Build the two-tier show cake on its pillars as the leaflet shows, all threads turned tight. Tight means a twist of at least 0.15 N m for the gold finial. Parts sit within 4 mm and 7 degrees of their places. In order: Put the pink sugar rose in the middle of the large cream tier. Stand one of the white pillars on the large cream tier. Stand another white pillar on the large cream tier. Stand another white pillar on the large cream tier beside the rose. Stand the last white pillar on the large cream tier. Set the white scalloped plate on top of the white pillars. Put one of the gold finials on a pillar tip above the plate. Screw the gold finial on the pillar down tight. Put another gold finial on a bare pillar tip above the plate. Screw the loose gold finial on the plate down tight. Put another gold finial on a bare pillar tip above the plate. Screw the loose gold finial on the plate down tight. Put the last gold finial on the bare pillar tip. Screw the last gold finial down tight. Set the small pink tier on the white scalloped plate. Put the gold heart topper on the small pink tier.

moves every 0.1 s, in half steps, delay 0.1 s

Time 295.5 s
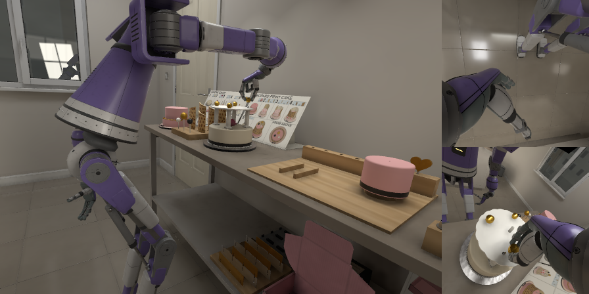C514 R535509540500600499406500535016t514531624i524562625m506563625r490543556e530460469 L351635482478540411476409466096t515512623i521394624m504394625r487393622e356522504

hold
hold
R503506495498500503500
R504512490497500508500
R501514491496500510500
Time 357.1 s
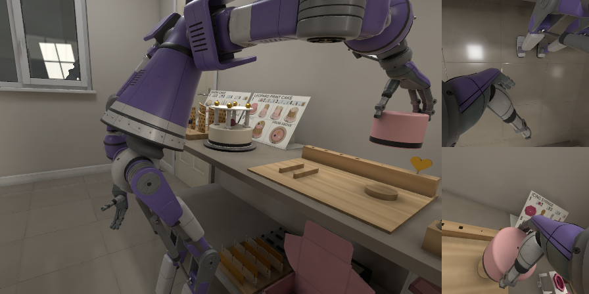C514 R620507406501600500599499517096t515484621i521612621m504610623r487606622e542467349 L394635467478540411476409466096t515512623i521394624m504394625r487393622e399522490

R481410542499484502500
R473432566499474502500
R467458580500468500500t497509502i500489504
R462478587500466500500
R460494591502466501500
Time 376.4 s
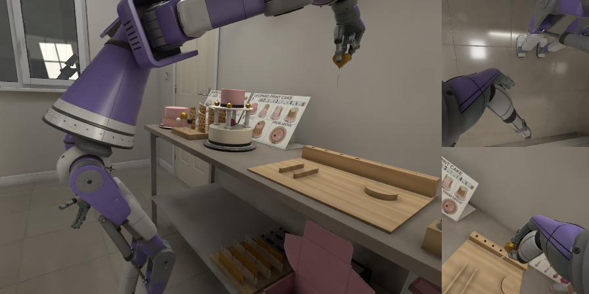C514 R591471444500600500581500559003t515535625i524553626m506555625r490543556e529450374 L353635466478540411476409466096t515512623i521394624m504394625r487393622e358522488

R436502585e514484530
R435500587e516482536
R434498588
R436500585
R436500585501502503500
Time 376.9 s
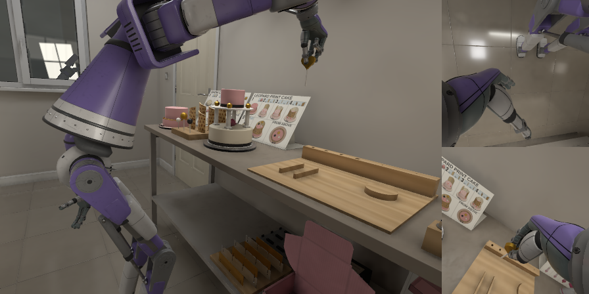C514 R572471469500600500582500558003t515535625i524553626m506555626r490543556e534445385 L353635466478540411476409466096t515512623i521394624m504394625r487393622e358522488

R436500585e516474562
R434500588e513468569
R435500587
R435500587500500500500
R435502587500502500500
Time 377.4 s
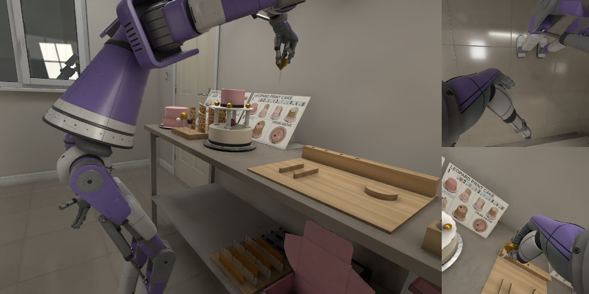C514 R556471490500600500582500557003t515535625i524553626m506555626r490543556e537439399 L353635466478540411476409466096t515512623i521394624m504394625r487393622e358522488

R434500588
R434500588e492474592
R436500585e486474588
R435498587e480478593
R435502587500502500500e475484593
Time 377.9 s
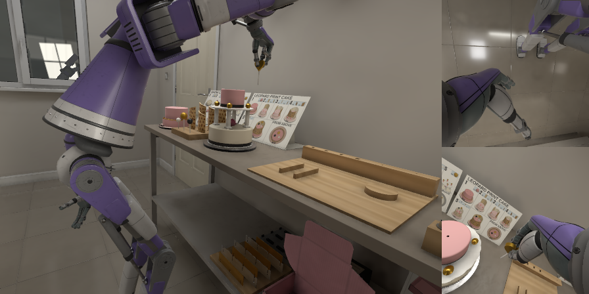C514 R539471513500600500583500556003t515535625i524553626m506555626r490543556e536433423 L353635466478540411476409465096t515512623i521394624m504394625r487393622e359522488

R435498587
R436500585
R436502585
R438502581
R454508559501502498500e462498561
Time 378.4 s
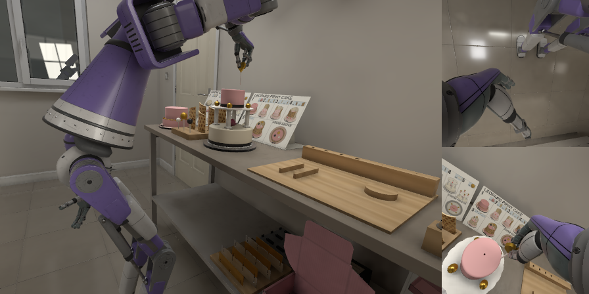C514 R522471536500600500583501555003t515535625i524553626m506555626r490543556e527430448 L353635466478540411476409466096t515512623i521394624m504394625r487393622e358522488

R474514534e476498535
R490508513
hold
hold
hold
R502506501498506503500
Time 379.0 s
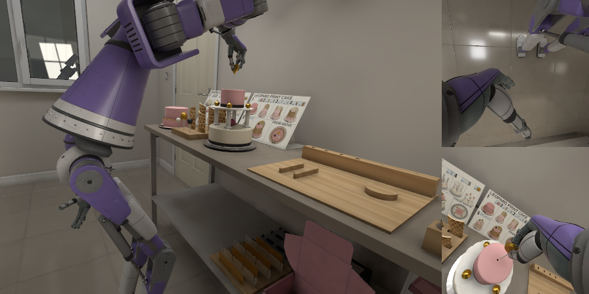C514 R516473542500600500584500554003t515535625i524553626m506555626r490543556e521430457 L353635466478540411476409466096t515512623i521394624m504394625r487393622e358522488

R501510503497514505500
R501514503497514505500
R501514503498510503500
R502510501499506502500
R500502500
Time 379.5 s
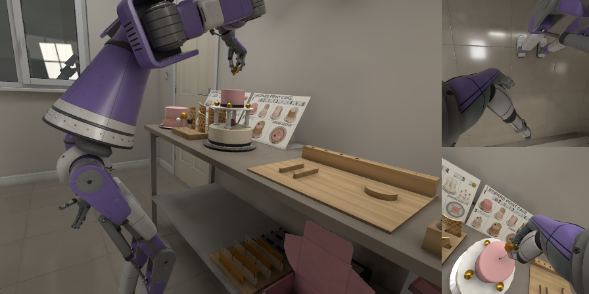C514 R516476543497600498588504547003t515535625i524553626m506555626r490543556e520431460 L353635466478540411476409466096t515512623i521394624m504394625r487393622e358522488

hold
hold
R500506500
R500514500
R502524501499500502500
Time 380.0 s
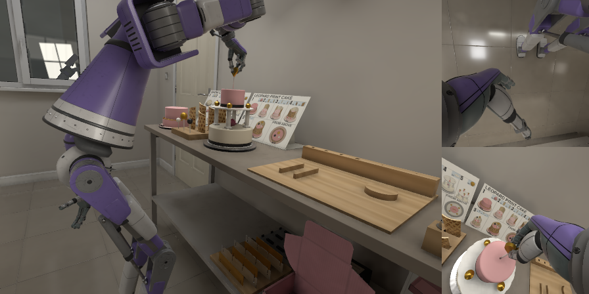C514 R516477543497600498589504546003t515535625i524553626m506555626r490543556e520432460 L353635466478540411476409466096t515512623i521394624m504394625r487393622e358522488

R503528499501500503500
R503528499501500503500
R503526499500500504500
R502518501
hold
